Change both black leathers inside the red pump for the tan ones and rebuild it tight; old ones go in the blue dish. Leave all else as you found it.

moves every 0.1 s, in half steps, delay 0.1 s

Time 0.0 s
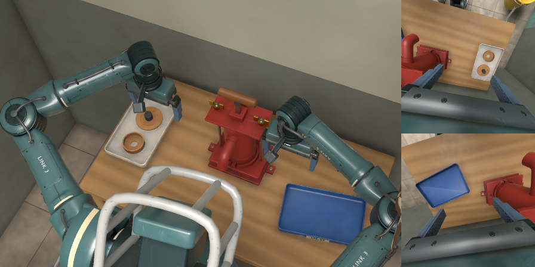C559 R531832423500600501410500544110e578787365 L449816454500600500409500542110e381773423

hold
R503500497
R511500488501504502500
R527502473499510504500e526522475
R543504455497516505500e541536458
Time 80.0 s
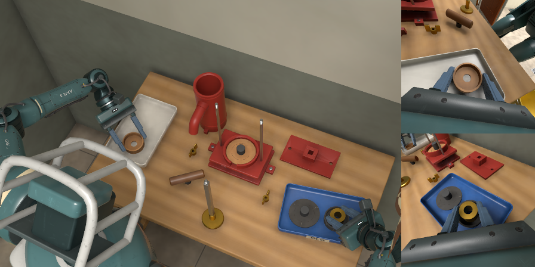C559 R561873404456561565583500556040e546817308 L422879464546562436419500442061e349820448

hold
L500486500500500500492
L500468500
L504440494
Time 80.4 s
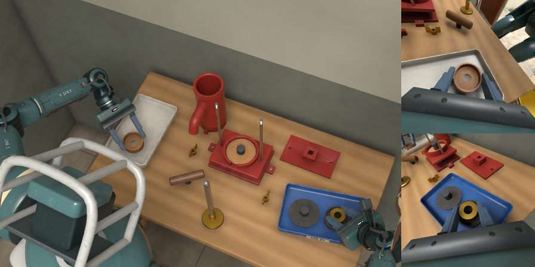C559 R561873404456561565583500556040e546817308 L422877465546562436419500442060e348819448

L507418483
L512404471
L520402460500498500500e468458494
L532408452500492500504e473460496
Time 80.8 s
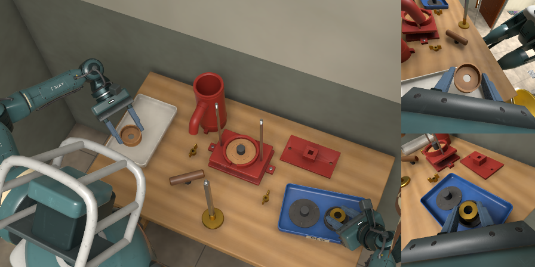C559 R561873404456561565583500556040e546817308 L424859460546562436419500441059e343813447

L543414444501488502500
L557426440501482502500
L566434439501478502500
L568438440501476502500
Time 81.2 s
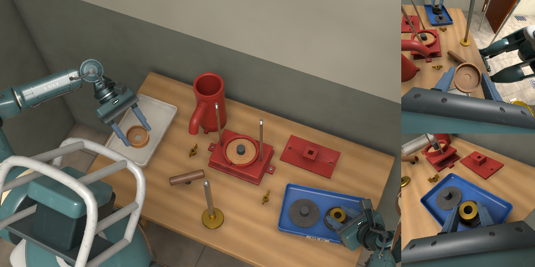C559 R561873404456561565583500556040e546818308 L434842448551564442426500433059e338806447

L570438439500474500500
L572438439500474500500
L570438439499474498500
L569438438499474498500
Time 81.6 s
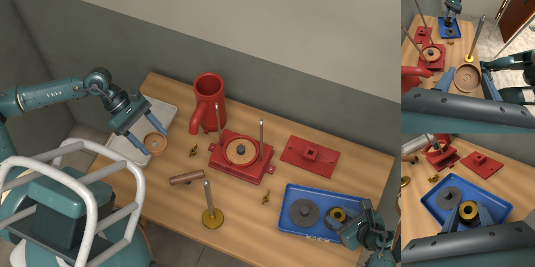C559 R561873404456561565583500556040e546818308 L449829435561564453439500421059e341804449

L569438438496474497500
L569442438496476497500e567478531
L573448436496478497500
L575464430499484498500
